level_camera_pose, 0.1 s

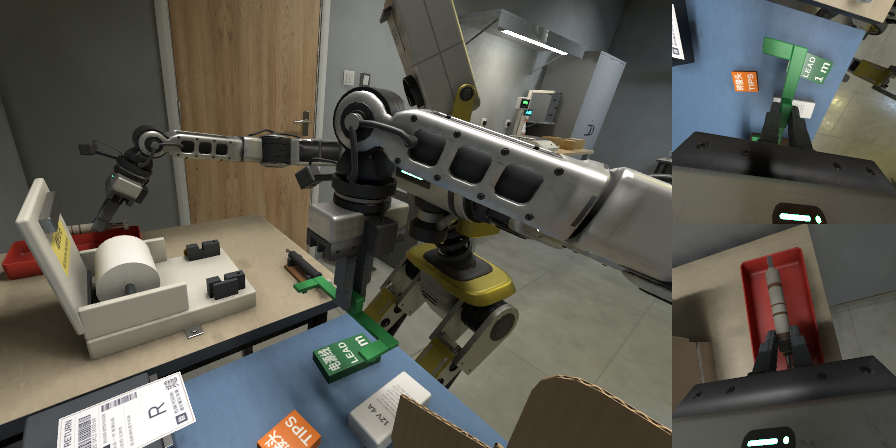R -487 297 620, -46 82 -33, -57 1 82, 19. L 37 229 327, 0 100 0, 81 0 59, 13. Base. Camera 365, 3 38 92, 100 -8 0
R378574405454582467443501582019 L509557332500600500581500559013 B500500500

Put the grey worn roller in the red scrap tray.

R379577405453582468443500582000 L509557332500600500581500559000
